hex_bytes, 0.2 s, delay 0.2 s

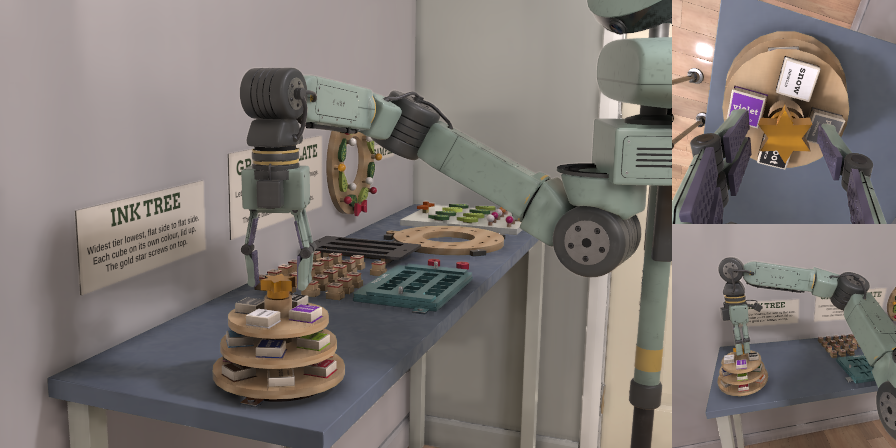R -80 291 1122, 1 100 -1, -99 1 16, 59. Camera 450, 0 19 98, 100 0 0

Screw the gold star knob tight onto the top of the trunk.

7FF8008008067F537882E
